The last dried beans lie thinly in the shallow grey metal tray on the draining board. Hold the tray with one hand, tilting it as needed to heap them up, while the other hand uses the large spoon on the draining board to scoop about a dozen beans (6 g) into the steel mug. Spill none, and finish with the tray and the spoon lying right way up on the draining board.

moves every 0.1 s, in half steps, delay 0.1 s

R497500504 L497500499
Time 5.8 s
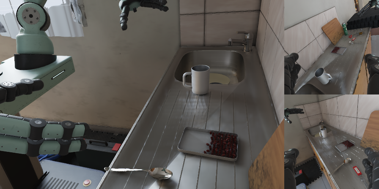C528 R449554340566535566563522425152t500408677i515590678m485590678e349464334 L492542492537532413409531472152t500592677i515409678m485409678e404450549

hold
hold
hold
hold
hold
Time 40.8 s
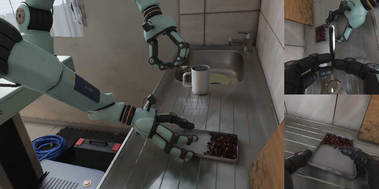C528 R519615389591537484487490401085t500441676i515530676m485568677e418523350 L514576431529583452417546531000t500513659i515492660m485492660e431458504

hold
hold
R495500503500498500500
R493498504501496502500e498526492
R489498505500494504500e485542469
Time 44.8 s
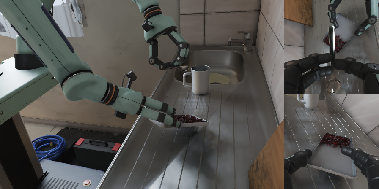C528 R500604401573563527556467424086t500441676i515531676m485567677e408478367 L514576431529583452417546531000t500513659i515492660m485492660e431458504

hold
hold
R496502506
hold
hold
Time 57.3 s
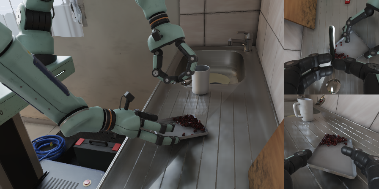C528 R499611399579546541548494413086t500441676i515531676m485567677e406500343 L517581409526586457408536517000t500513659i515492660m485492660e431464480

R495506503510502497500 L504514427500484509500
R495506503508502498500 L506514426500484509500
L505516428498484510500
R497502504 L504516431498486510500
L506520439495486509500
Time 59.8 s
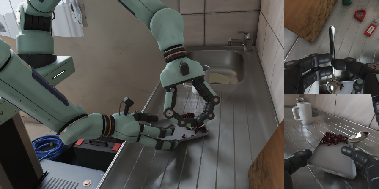C528 R499613399580542542547500412086t500441676i515531676m485567677e406506339 L521596375520584450402514483000t500513659i515492660m485492660e437488454

hold
hold
hold
hold
hold
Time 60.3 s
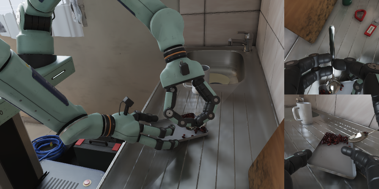C528 R499613399580542542547500412086t500441676i515531676m485567677e406506339 L521596375520584450402514483000t500513659i515492660m485492660e437488454

hold
hold
hold
hold
hold
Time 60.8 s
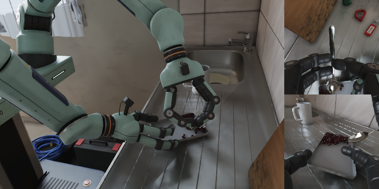C528 R499613399580542542547500412086t500441676i515531676m485567677e406506339 L521596375520584450402514483000t500513659i515492660m485492660e437488454

hold
hold
hold
hold
hold
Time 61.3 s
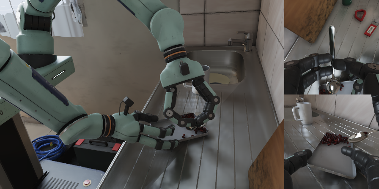C528 R499613399580542542547500412086t500441676i515531676m485567677e406506339 L521596375520584450402514483000t500513659i515492660m485492660e437488454

hold
hold
hold
hold
hold
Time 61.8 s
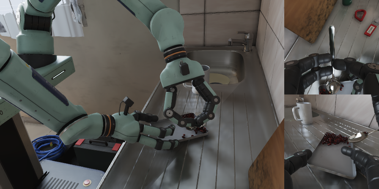C528 R499613399580542542547500412086t500441676i515531676m485567677e406506339 L521596375520584450402514483000t500513659i515492660m485492660e437488454

hold
hold
hold
hold
hold
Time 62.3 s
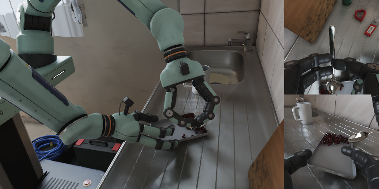C528 R499613399580542542547500412086t500441676i515531676m485567677e406506339 L521596375520584450402514483000t500513659i515492660m485492660e437488454

hold
hold
hold
hold
hold
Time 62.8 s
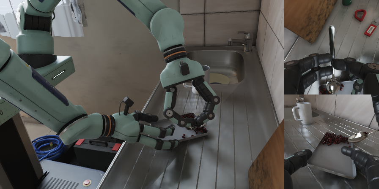C528 R499613399580542542547500412086t500441676i515531676m485567677e406506339 L521596375520584450402514483000t500513659i515492660m485492660e437488454

hold
hold
hold
hold
hold
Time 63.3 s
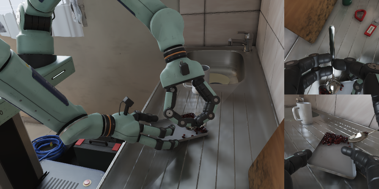C528 R499613399580542543547500412086t500441676i515531676m485567677e406506339 L521596375520584450402514483000t500513659i515492660m485492660e437488454

hold
hold
hold
hold
hold
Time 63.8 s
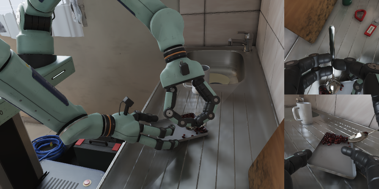C528 R499613399580542543547500412086t500441676i515531676m485567677e406506339 L521596375520584450402514483000t500513659i515492660m485492660e437488454

hold
hold
hold
hold
hold
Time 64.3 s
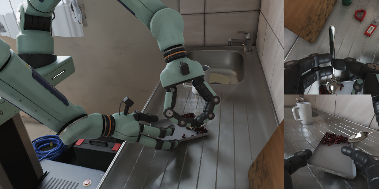C528 R499613399580542543547500412086t500441676i515531676m485567677e406506339 L521596375520584450402514483000t500513659i515492660m485492660e437488454

hold
hold
hold
hold
hold
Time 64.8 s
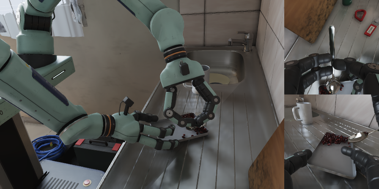C528 R499613399580542543547500412086t500441676i515531676m485567677e406506339 L521596375520584450402514483000t500513659i515492660m485492660e437488454

hold
hold
hold
R495498504503500501500
R495498504505500502500 L499502503501500502500
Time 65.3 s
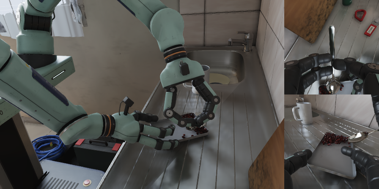C528 R499613399580542543547500412086t500441676i515531676m485567677e405506339 L521596375520584450402514483000t500513659i515492660m485492660e437488454

R496496502510500502500 L498510501502500504500
R496496502512500503500 L498518501505502506500
R496494502513500505500 L500524500510502506500
R496494502513500505500 L501524502510502506500
R496494502511500504500 L495522507505502502500
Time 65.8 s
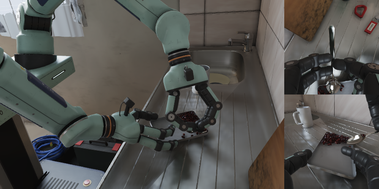C528 R499611399579540546546510412086t500441676i515531676m485567677e403507336 L522600375515588455401509486000t500513659i515492660m485492660e438495450

R495496504508498503500 L494516514503502496500e522564485
L493506523500502491500
L493498530500502487500
R495500504502500499500 L492496537499504485500
L491496536498506483500
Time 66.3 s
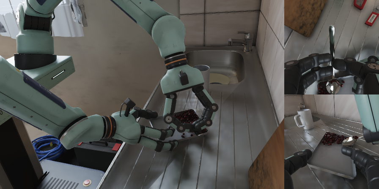C528 R499611399578540548547514413086t500441676i515531676m485567677e402508334 L520602380521587455402518489000t500513659i515492660m485492660e437490452

L492496537498506483500
L489496537498506483500
L487498537498506481500
L484498537498508483500
L484500535499510485500
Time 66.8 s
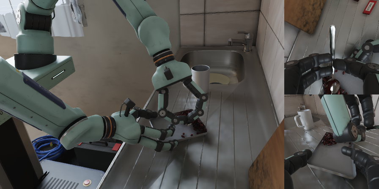C528 R499611399578539548547514413086t500441676i515531676m485567677e402508334 L518600388531583453405532495000t500514659i515492660m485492660e438482462

R497500504 L482502531500510487500
L479502530498510487500
L478502528499512489500
L483504524500510491500
L486504516502508495500
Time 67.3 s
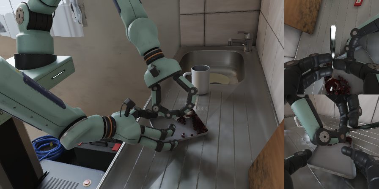C528 R499611399578539548547514413086t500441676i515531676m485567677e402508334 L514600395536578450411544505000t500514659i515492660m485492660e446479482

L490506507505506502500
L496504500510506506500
L496500493516510510500
L496500493522512514500
L498496492523510515500
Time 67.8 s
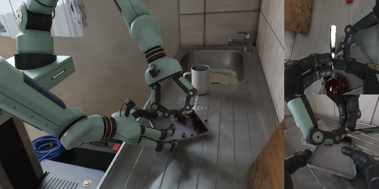C528 R499611399578539548547514413086t500441676i515531676m485567677e402508334 L513600395529584454409539515000t500514659i515492660m485492660e441477473

L499494494524508517500
L502494495525506519500
L504494494525504519500
L502494495523504520500
R495500504500500500500 L500494496522504518500
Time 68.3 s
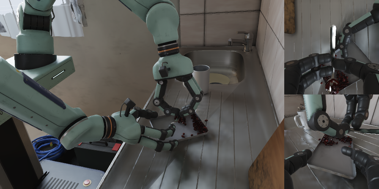C528 R499611398578539548547514413086t500441676i515531676m485567677e402508334 L514599393509596474406516529000t500514659i515492660m485492660e433486451

R496502506496500500500 L497500504520504517500
R496504506492500497500e519522511 L490506507517502516500
R495504507489500496500 L489508510512500510500
R495506507489500496500
R496504506489500496500
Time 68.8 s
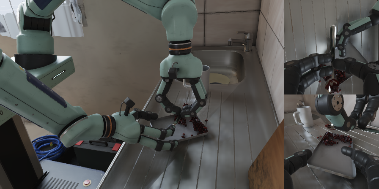C528 R499612399579541545547507412086t500441676i515531676m485567677e403507336 L514598392498599486405503532000t500514659i515492660m485492660e436496447

R496506506489500496500 L488512517
R495504504492500497500m500462498 L490512516
R495502504495500498500
hold
hold
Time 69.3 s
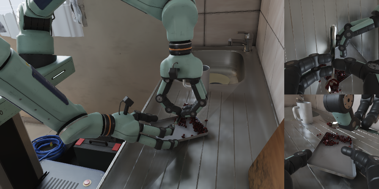C528 R499613399580543542547499412086t500441676i515531676m485567677e406505340 L515598393498599486405503532000t500514659i515492660m485492660e436497447

R497500504500500500500
hold
hold
hold
hold
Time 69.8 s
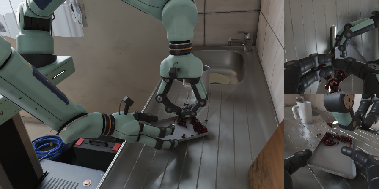C528 R499613399580543542547499412086t500441676i515531676m485567677e406505340 L515598392499599485405503532000t500514659i515492660m485492660e436497447

hold
hold
hold
hold
hold
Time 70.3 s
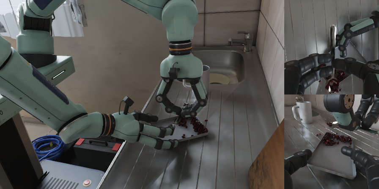C528 R499613399580543542547499412086t500441676i515531676m485567677e406505340 L515598392499599485405503532000t500514659i515492660m485492660e436497447

hold
hold
hold
hold
hold
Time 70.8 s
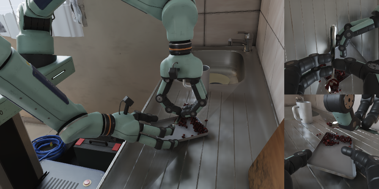C528 R499613399580543542547499412086t500441676i515531676m485567677e406505340 L515598392499599485405503532000t500514659i515492660m485492660e436497447

hold
hold
hold
hold
hold
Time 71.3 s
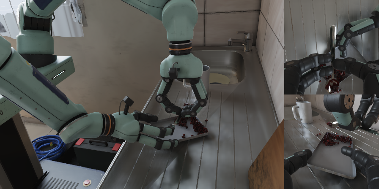C528 R499613399580543542547499412086t500441676i515531676m485567677e406505340 L515598392499599485405503532000t500514659i515492660m485492660e436497447

hold
hold
hold
hold
hold
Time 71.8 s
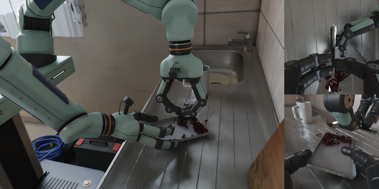C528 R499613399580543542547499412086t500441676i515531676m485567677e406505340 L515598392499599485405503532000t500514659i515492660m485492660e436497447

hold
hold
hold
hold
hold
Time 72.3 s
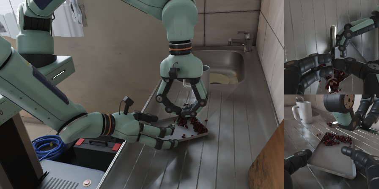C528 R499613399580543542547499412086t500441676i515531676m485567677e406505340 L515598392499599485405503532000t500514659i515492660m485492660e436497447

hold
hold
hold
hold
hold
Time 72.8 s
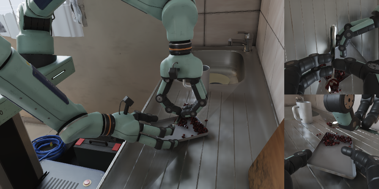C528 R499613399580543542547499412086t500441676i515531676m485567677e406505340 L515598392499599485405503532000t500514659i515492660m485492660e436497447

hold
hold
hold
hold
hold
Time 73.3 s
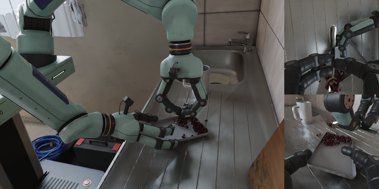C528 R499613399580543542547499412086t500441676i515531676m485567677e406505340 L515598392499599485405503532000t500514659i515492660m485492660e436497447

hold
hold
hold
hold
hold
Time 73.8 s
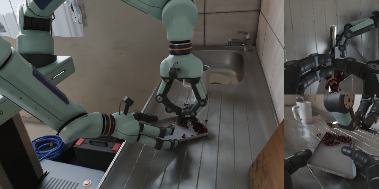C528 R499613399580543542547499412086t500441676i515531676m485567677e406505340 L515598392499599485405503532000t500514659i515492660m485492660e436497447

hold
hold
hold
Lt500497498
hold
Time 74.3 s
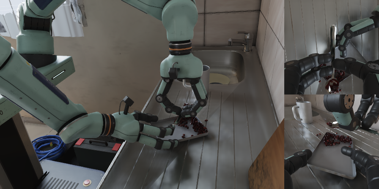C528 R499613399580543542547499412086t500441676i515531676m485567677e406505340 L515598392499599485405503532000t500514659i515492660m485492660e436497447

hold
hold
hold
hold
hold
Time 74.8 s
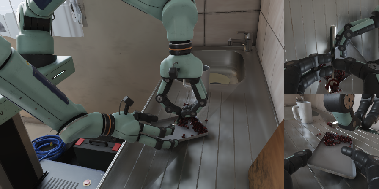C528 R499613399580543542547499412086t500441676i515531676m485567677e406505340 L515598392499599485405503532000t500514659i515492660m485492660e436497447

hold
hold
hold
hold
hold
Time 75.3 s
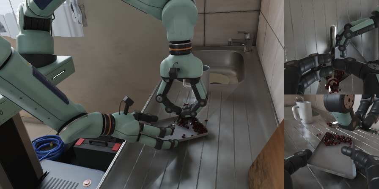C528 R499613399580543542547499412086t500441676i515531676m485567677e406505340 L515598392499599485405503532000t500514659i515492660m485492660e436497447

hold
hold
hold
hold
hold
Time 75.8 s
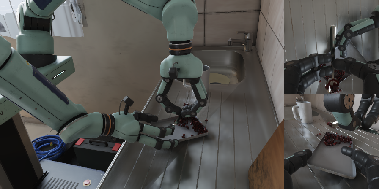C528 R499613399580543542547499412086t500441676i515531676m485567677e406505340 L515598392499599485405503532000t500514659i515492660m485492660e436497447

hold
hold
hold
hold
hold
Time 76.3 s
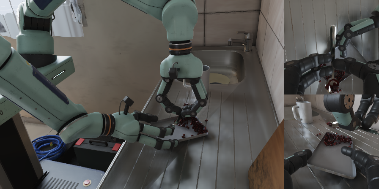C528 R499613399580543542547499412086t500441676i515531676m485567677e406505340 L515598392499599485405503532000t500514659i515492660m485492660e436497447

hold
hold
hold
hold
hold
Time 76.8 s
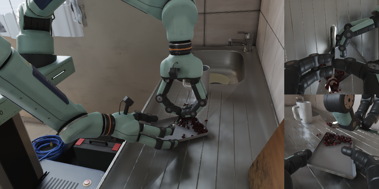C528 R499613399580543542547499412086t500441676i515531676m485567677e406505340 L515598392499599485405503532000t500514659i515492660m485492660e436497447

hold
hold
hold
hold
hold
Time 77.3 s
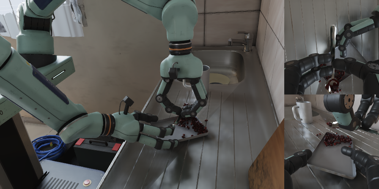C528 R499613399580543542547499412086t500441676i515531676m485567677e406505340 L515598392499599485405503532000t500514659i515492660m485492660e436497447

hold
hold
hold
hold
hold
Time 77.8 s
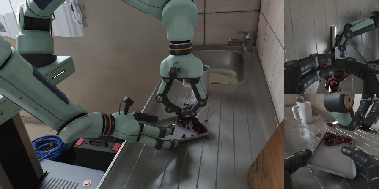C528 R499613399580543542547499412086t500441676i515531676m485567677e406505340 L515598392499599485405503532000t500514659i515492660m485492660e436497447

hold
hold
hold
hold
hold
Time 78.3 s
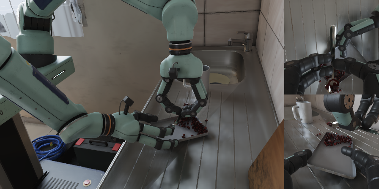C528 R499613399580543542547499412086t500441676i515531676m485567677e406505340 L515598392499599485405503532000t500514659i515492660m485492660e436497447

hold
hold
hold
hold
hold
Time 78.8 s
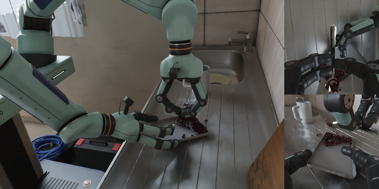C528 R499613399580543542547499412086t500441676i515531676m485567677e406505340 L515598392499599485405503532000t500514659i515492660m485492660e436497447

hold
L484512517504500503500
L481512520508502503500
L477514522513504505500
L472516525518506505500
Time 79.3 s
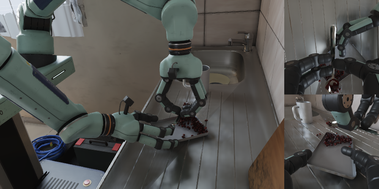C528 R499613399580543542547499412086t500441676i515531676m485567677e406505340 L514597393498599488406502534000t500514659i515492660m485492660e436497446

L467520532522508505500
L462522536525510506500
L463520543526510507500
L467518552526508507500
L473510562523506507500
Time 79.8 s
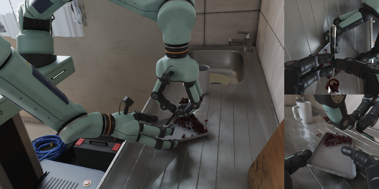C528 R499613399580543542547499412086t500441676i515531676m485567677e406505340 L511597395497600504410496543000t500514659i515492660m485492660e434502442

L477502571520506508500
R495500504 L482494578515506508500
L487488582511504508500
L492488584510502506500
L496488584508502507500
